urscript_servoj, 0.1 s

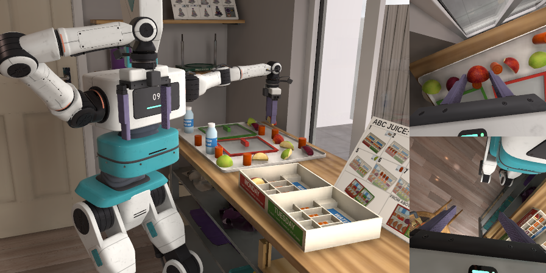R joints 146 48 -108 116 -46 98 -115, 316 -197 1098, 0 0 -100, 0 100 0, 128. L joints 89 108 -83 41 -95 94 -17, 73 825 886, 0 0 -100, 77 -64 0, 67. Torso joints 297. Base. Camera 1111 -876 1394, -63 72 -29, 75 66 0
servoj([2.5542, 0.8369, -1.8806, 2.0232, -0.8080, 1.7059, -2.0072]) # right
rq_move(0) # right
servoj([1.5589, 1.8831, -1.4539, 0.7217, -1.6520, 1.6433, -0.2905]) # left
rq_move(121) # left
set_torso([0.297])
set_base([0.000, 0.000, 0.0000])

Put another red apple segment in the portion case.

servoj([2.5546, 0.8374, -1.8802, 2.0214, -0.8071, 1.7071, -2.0082]) # right
servoj([1.5425, 1.9696, -1.3691, 0.9746, -1.6654, 1.7218, -0.3458]) # left
rq_move(127) # left
set_torso([0.296])
set_base([0.000, 0.000, -0.0004])
